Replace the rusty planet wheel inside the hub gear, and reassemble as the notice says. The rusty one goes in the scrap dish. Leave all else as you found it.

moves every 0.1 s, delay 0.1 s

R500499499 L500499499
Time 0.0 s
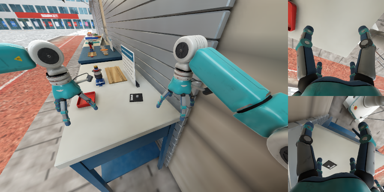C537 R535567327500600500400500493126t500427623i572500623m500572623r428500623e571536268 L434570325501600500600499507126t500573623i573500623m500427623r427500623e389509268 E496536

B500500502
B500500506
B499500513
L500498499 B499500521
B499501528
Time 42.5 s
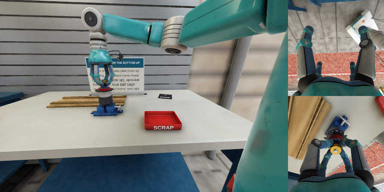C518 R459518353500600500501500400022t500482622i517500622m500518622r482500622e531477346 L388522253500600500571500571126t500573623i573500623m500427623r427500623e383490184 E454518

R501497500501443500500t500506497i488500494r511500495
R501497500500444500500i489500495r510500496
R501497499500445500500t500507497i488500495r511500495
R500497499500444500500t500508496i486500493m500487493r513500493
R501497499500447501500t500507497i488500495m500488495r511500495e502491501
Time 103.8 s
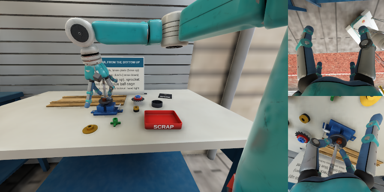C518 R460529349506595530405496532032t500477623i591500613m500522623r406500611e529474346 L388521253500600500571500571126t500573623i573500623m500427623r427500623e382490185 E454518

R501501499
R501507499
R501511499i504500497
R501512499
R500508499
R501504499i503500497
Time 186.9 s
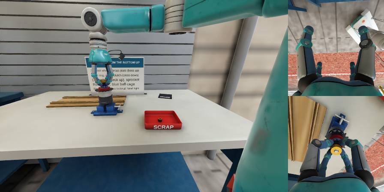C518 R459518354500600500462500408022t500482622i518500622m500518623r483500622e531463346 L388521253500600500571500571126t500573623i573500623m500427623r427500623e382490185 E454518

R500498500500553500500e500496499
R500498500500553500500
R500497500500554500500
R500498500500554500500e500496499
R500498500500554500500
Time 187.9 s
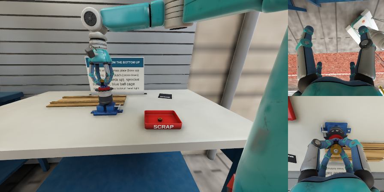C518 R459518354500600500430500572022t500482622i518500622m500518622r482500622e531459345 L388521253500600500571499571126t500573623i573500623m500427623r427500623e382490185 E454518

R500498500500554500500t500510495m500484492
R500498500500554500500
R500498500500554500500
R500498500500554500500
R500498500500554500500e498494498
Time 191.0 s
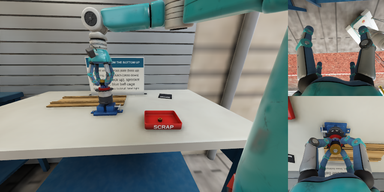C518 R459518354500600499416500554035t500476623i524500623m500525623r476500623e531460345 L388521253500600500571500571126t500573623i573500623m500427623r427500623e382490185 E454518

R500497499500444501500
R501498500500444500500
R501499500501443500500e500504501
R500499499501443500500
R501499498500443500500
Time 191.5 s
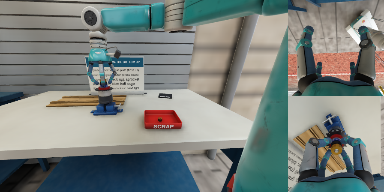C518 R459518354500600500411500455035t500476623i524500623m500525623r476500623e531462346 L388521253500600500571500571126t500573623i573500623m500427623r427500623e382490185 E454518

R501499499500444500500e500502500
R501498500500443501500
R500498499500444501500
R501498499500444500500e500502500
R501499499501447500500
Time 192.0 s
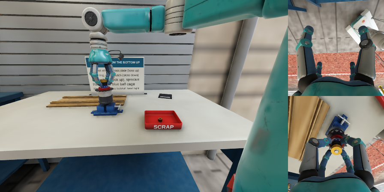C518 R459518354500600500494500400035t500476623i524500623m500525623r476500623e532464346 L388521253500600500571499571126t500573623i573500623m500427623r427500623e382490185 E454518

R500498499501467500500
R501499499500488500500
hold
hold
Rt500504500i497500500m500496500r503500500
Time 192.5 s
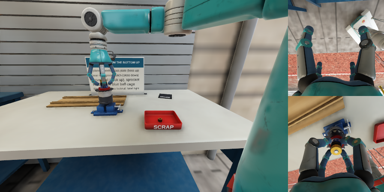C518 R459518354500600500544500410035t500476623i524500623m500525623r476500623e531464346 L388521253500600500571500571126t500573623i573500623m500427623r427500623e382490185 E454518

Ri496500500m500495500r504500500
Rt500504500m500495500
R501498500500501500500t500504500i496500500m500495500r504500500
R501498500500503500500t500504500i496500500r504500500
R500498499500506500500t500502499i496500499m500495498r503500499
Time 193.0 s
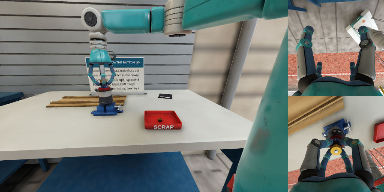C518 R459518354500600500543500410026t500481623i520500623m500520624r480500623e531464346 L388521253500600500571499571126t500573623i573500623m500427623r427500623e382490185 E454518

R500498499500516500500t500506496i490500495m500488494r510500495
R500498499500528500500t500511494i484500491m500482490r516500491
R500498499500541500500e501495499
R500497499500549500500r514500493
R500497499500552500500
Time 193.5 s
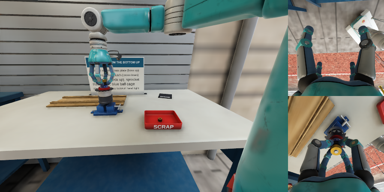C518 R459518354500600500495500400022t500482622i518500622m500518622r482500621e531463346 L388521253500600500571500571126t500573623i573500623m500427623r427500623e382490185 E454518

R500497500500554500500m500484492
R500497499500554500500e500494499
R500497499500555500500
R500497499500554500500
R500497500500553500500
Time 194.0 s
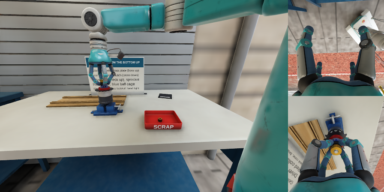C518 R459518354500600500413500450022t500482622i518500622m500518622r482500621e531462346 L388521253500600500571500571126t500573623i573500623m500427623r427500623e382490185 E454518

R500497500500553500500
R500497499500554500500e500495499
R500497500500554500500
R500497500500554500500
R500497500500554500500e500496499
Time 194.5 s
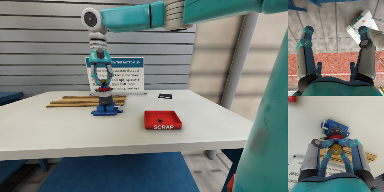C518 R459519354500600500406500535022t500482622i518500622m500518622r482500621e531460345 L388521253500600500571500571126t500573623i573500623m500427623r427500623e382490185 E454518

R500497500500554500500
R500497500500554500500e499493498
R500497500500554500500
R500497500500554500500
R500497500500554500500
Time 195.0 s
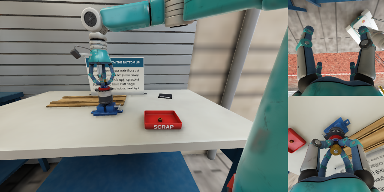C518 R459518354500600500488500599022t500482622i518500622m500518622r482500622e531458345 L388521253500600500571499571126t500573623i573500623m500427623r427500623e382490185 E454518

R500497500500554500500e500493498
R500497500500554500500
R500497500500554500500
R500498500500554500500
R500497500500554500500e499494498
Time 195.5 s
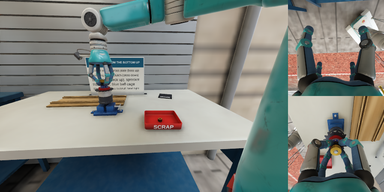C518 R459519354500600499577500564022t500482622i518500622m500518622r482500622e530456344 L388521253500600500571500571126t500573623i573500623m500427623r427500623e382490185 E454518

R500497500500551500500
R500497500501532500500
R500497500501512500500
hold
hold
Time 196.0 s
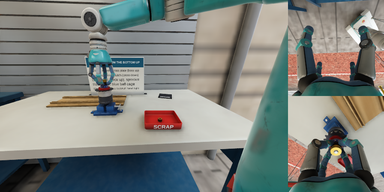C518 R459519354500600500599500511022t500483622i518500622m500518622r482500622e530454343 L388521253500600500571500571126t500573623i573500623m500427623r427500623e382490185 E454518

Rt500507496i489500495m500487494r511500495
R500497500500498501500t500502499i496500499m500496499r504500499
R500497500500497501500t500499500i501500500m500501500r499500500
R500498500500493500500t500498500i502500500m500502500r498500500
R501498499500474500500t500497500i503500499m500503499r497500499
R501499499500454500500e501503501
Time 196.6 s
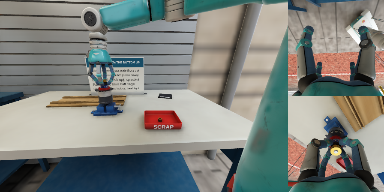C518 R459518354500600500598500520027t500481622i519500622m500521623r479500622e530454344 L388521253500600500571499571126t500573623i573500623m500427623r427500623e382490185 E454518

R501499500501445500500t500498500i502500500
R501499499501444500500t500498500m500502500r499500500
R501499499500443500500t500498501i502500501r499500501
R501499500500444500500t500498501i502500501r499500501e501504501
R501499499500443500500t500498501i502500501m500501501r498500501
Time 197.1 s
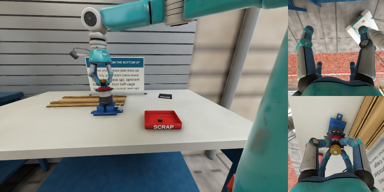C518 R459518354500600500535500594032t500477623i522500622m500523622r477500622e531457344 L388521253500600500571499571126t500573623i573500623m500427623r427500623e382490185 E454518

R501498498500443500500i502500501
R501498499500444501500
R501499500500443501500e501503501
R501499500501444500500
R500498499501444500500
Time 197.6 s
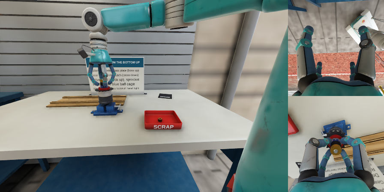C518 R459518354500600500437500577035t500476623i524500623m500524623r476500623e531459345 L388521253500600500571500571126t500573623i573500623m500427623r427500623e382490185 E454518

R500498499500443500500
R501499500500443500500e500504501
R501499499500443500500
R501498499500444501500
R501499499500444501500e501501500
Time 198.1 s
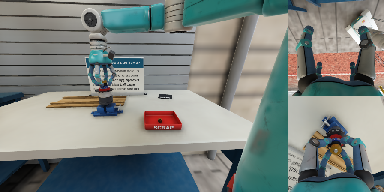C518 R459519354500600500401500484035t500476623i524500623m500524623r476500623e531462346 L388522253500600500571500571126t500573623i573500623m500427623r427500623e382490185 E454518

R501498500501443501500
R500498499501443500500
R501498499501444500500
R501499499500444500500e500502500
R501498500500447500500
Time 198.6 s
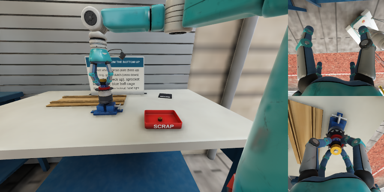C518 R459518354500600500464500407035t500476623i524500623m500524623r476500623e531463346 L388520253500600500571499571126t500573623i573500623m500427623r427500623e382490185 E454518

R500498500500466500500
hold
hold
hold
Rt500505500i495500500m500495500r504500501
hold
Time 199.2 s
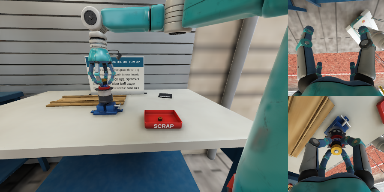C518 R459517354500600500503500400034t500476623i524500623m500524623r476500623e531463346 L388520253500600500571499571126t500573623i573500623m500427623r427500623e382490185 E454518

R501498499t500505500i495500500m500494500r504500500
R501498499501501501500t500505500i495500500m500494500r506500500
R501498499501503501500t500502499i496500498m500496498r505500498
R501499499500506500500t500507496i489500495m500489494r511500495
R501499499499516500500t500511494i483500491m500483490r516500491
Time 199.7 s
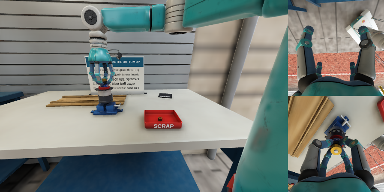C518 R459517354499600500500500400024t500481623i519500623m500519624r482500623e532463346 L388520253500600500571500571126t500573623i573500623m500427623r427500623e382490185 E454518

R501498499500528500500t500512494i483500491m500482491r517500491
R501498499500541500500r516500492
R501497499500549500500e500494499
R501497499499553500500m500484492
R500498499500553500500
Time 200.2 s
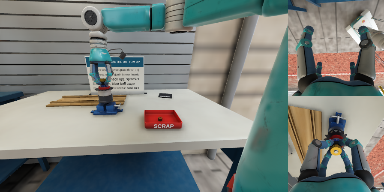C518 R459518354500600500438500421022t500482622i518500622m500518623r483500622e532462346 L388520253500600500571500571126t500573623i573500623m500427623r427500623e382490185 E454518

R500498499500554500500
R500498499500553500500e499495499
R500498499499553500500
R500498499499553500500
R500498499500554500500t500513493i481500490m500481490r518500490
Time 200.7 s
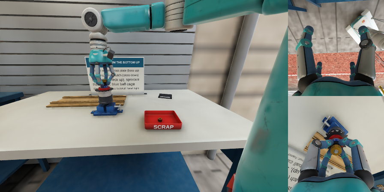C518 R459519354500600500400500508022t500482622i518500622m500518623r483500622e531461345 L388521253500600500571500571126t500573623i573500623m500427623r427500623e382490185 E454518

R500497499500553500500t500515492i479500488m500479488r520500489e499495499
R500498499500553500500t500516491i477500486m500477486r522500487
R500498499500554500500
R500497499500554500500i477500487e500496499
R500497499499552500500
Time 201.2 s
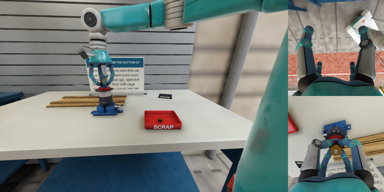C518 R459519354500600500452500588021t500483622i517500622m500517622r483500622e531460345 L388521253500600500571500571126t500573623i573500623m500427623r427500623e382490185 E454518

R500497499500548501500e500495499
R500498499500543501500
R500497499500538500500
R500497500500534500500e499494498
R500497499500531500500
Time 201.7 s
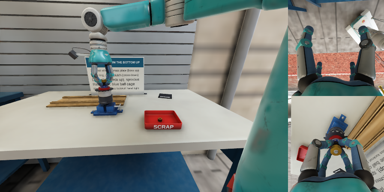C518 R459519353500600500530500596021t500483622i517500622m500517622r483500622e531458345 L388521253500600500571500571126t500573623i573500623m500427623r427500623e382490185 E454518

R500497499500528500500
R500497500500520500500
R500497499500513500500
R501498499500494500500
hold
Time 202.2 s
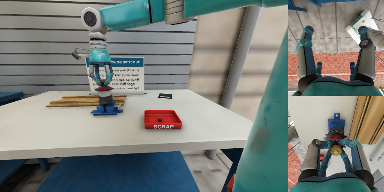C518 R459518354500600500561500579021t500483622i517500622m500517622r483500622e531456344 L388521253500600500571500571126t500573623i573500623m500427623r427500623e382490185 E454518

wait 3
Rt500508496i488500494m500488494r512500494
R500498499500499500500t500501500i499500500m500499500r501500500
R500498499500497500500t500498500i501500500m500501500r499500500
R501498499500493500500t500497500i502500500m500502500r498500500
R501498499500475500500i502500499m500502499r498500499
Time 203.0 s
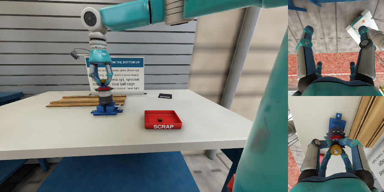C518 R459518354500600500551500586025t500481623i519500623m500520623r481500623e531456344 L388521253500600500571500571126t500573623i573500623m500427623r427500623e382490185 E454518

R501498499500455500500t500498500
R501498499500446500500t500499500i501500500r499500500e501501500
R501497500501444501500
R500496500501443501500t500499500i501500501m500501501r498500501
R501497499500443500500i502500501m500502501
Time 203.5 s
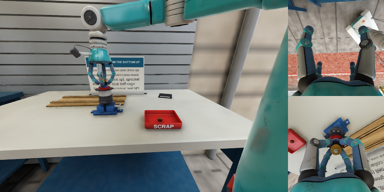C518 R459517354500600501469499595029t500479622i521500622m500521622r479500622e531457345 L388521253500600500571499571126t500573623i573500623m500427623r427500623e382490185 E454518

R501498499500444499500t500498501
R500497499500444500500r498500500e500501500
R501497499500443500500i501500500
R501497500500443500500
R501498500500443500500
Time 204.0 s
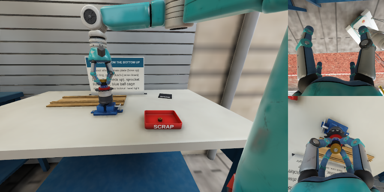C518 R459517353500600500402500521032t500477623i523500623m500523623r477500623e531459345 L388521253500600500571499571126t500573623i573500623m500427623r427500623e382490185 E454518

R500497499500443501500e500503501
R501496499501444501500
R501496499501443500500
R501498499500443500500e499502500
R500498500500444500500
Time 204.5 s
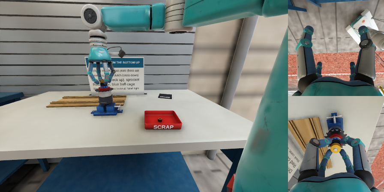C518 R459516353500600500433500425033t500477623i523500623m500523623r476500623e532462346 L388521253500600500571500571126t500573623i573500623m500427623r427500623e382490185 E454518

R501496500501444500500
R501496499500443500500
R501497499500443500500e500500500
R500498499500444500500
R500497499500443501500
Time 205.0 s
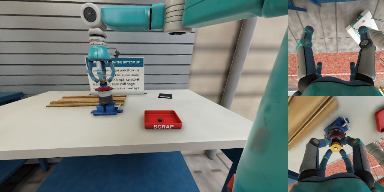C518 R459515354500600500530500405033t500477623i523500623m500523623r476500623e531463346 L388521253500600500571500571126t500573623i573500623m500427623r427500623e382490185 E454518

R501497499500447501500
R501498500501467500500
R501498500501487500500
hold
R501498499
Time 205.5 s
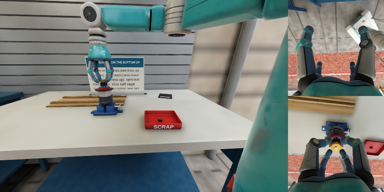C518 R459515354500600500580500440033t500477623i523500623m500523623r476500623e532464346 L388521253500600500571499571126t500573623i573500623m500427623r427500623e382490185 E454518

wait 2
R501498499500501500500t500506500i495500500m500495500r504500500
hold
R500499500500501500500t500506500i495500500r504500500
R500499500500501500500t500501499i495500500m500496500r504500500
R501499499500502500500m500499500r504500500
